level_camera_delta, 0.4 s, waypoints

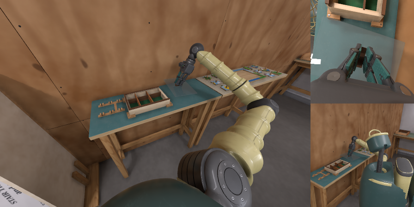R 172 371 703, -39 92 -9, -24 0 97, 16. Camera 458, -1 63 77, 100 1 0

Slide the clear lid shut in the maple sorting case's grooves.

R539499497501551500484
